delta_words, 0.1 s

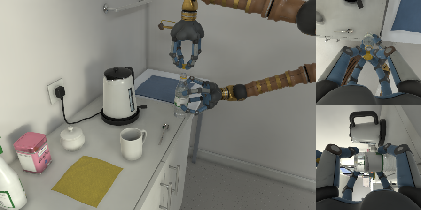R 128 517 948, -98 0 -19, 13 71 -69, 81, tips 0 -51 178, 52 -1 178, -2 49 178, -50 0 178. L 123 358 947, 0 100 -1, -47 1 88, 24, tips 0 21 178, 22 0 178, 0 -23 179, -22 0 178. Camera 619, 1 51 86, 100 -3 0

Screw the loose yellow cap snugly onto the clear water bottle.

R right 1 down 1 tipaway 0 close 15t499515495i484506496m506483495r521491493 L right 0 tipaway 0 close 15t500476485i467500478m500537475r535499477
